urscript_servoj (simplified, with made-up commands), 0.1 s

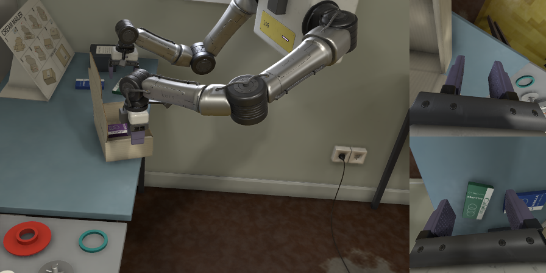R joints 21 13 5 97 12 -114 96, 510 -350 98, 7 -1 -100, 98 -17 7, 80. L joints 72 23 -87 74 75 -82 48, 602 115 141, 0 0 -100, 7 100 0, 40. Torso joints 396. Base. Camera 956 1243 965, -38 -73 -57, -91 40 10
right: servoj([0.3594, 0.2323, 0.0812, 1.6850, 0.2016, -1.9868, 1.6766])
right: rq_move(37)
left: servoj([1.2608, 0.3969, -1.5161, 1.2970, 1.3153, -1.4300, 0.8429])
left: rq_move(146)
set_torso([0.396])
set_base([0.000, 0.000, 0.0000])

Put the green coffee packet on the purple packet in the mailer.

right: servoj([0.3398, 0.2247, 0.1501, 1.6830, 0.1642, -1.9706, 1.7645])
set_base([0.000, 0.000, -0.0001])
